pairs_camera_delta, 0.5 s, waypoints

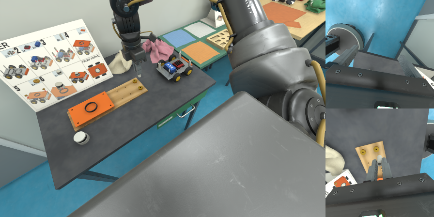R -115 -176 580, 0 53 85, 60 67 -43, 13. L -558 177 318, 0 54 84, -65 -64 41, 110. Base. Head -36 58. Camera 1325, 0 -54 -84

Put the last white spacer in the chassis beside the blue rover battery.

R: position x=+150 y=-65 z=+49 rotation rx=+0.0 ry=+0.2 rz=-0.1 grip=-13 | L: position x=+0 y=+0 z=+0 rotation rx=+0.0 ry=+0.0 rz=+0.0
